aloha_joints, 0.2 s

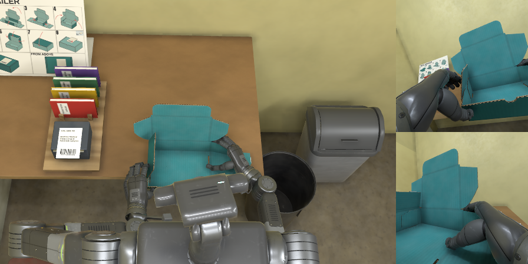R joints 4 6 -6 74 110 -39 -67, 486 -71 829, 34 81 -48, 80 2 59, 75, tips 30 6 124, 21 97 125, 4 97 125, -12 97 122, -28 96 106. L joints 27 49 -91 121 126 77 -55, 370 144 877, 66 -23 -71, -75 -25 -61, 68, tips 15 -5 124, 21 -88 126, 4 -88 125, -12 -88 122, -27 -90 109. Torso joints 375. Base. Camera -318 75 2420, 49 -5 -87, -2 -100 5
[0.476, 0.855, -1.583, 2.105, 2.207, 1.345, -0.963, 0.70, 0.015, -0.005, 0.124, 0.021, -0.088, 0.126, 0.004, -0.088, 0.125, -0.012, -0.088, 0.122, -0.027, -0.090, 0.109, 0.074, 0.108, -0.097, 1.300, 1.913, -0.674, -1.169, 0.79, 0.030, 0.006, 0.124, 0.021, 0.097, 0.125, 0.004, 0.097, 0.125, -0.012, 0.097, 0.122, -0.028, 0.096, 0.106, 0.375, 0.000, 0.000, 0.000]

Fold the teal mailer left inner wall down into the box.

[0.566, 0.797, -1.597, 2.110, 2.363, 1.386, -1.251, 0.67, 0.015, -0.010, 0.124, 0.021, -0.087, 0.126, 0.004, -0.087, 0.125, -0.012, -0.083, 0.122, -0.027, -0.086, 0.109, 0.071, 0.101, -0.089, 1.272, 1.913, -0.688, -1.216, 0.97, 0.013, -0.014, 0.120, 0.021, 0.093, 0.126, 0.004, 0.097, 0.125, -0.012, 0.098, 0.122, -0.028, 0.098, 0.105, 0.375, 0.000, 0.000, 0.000]
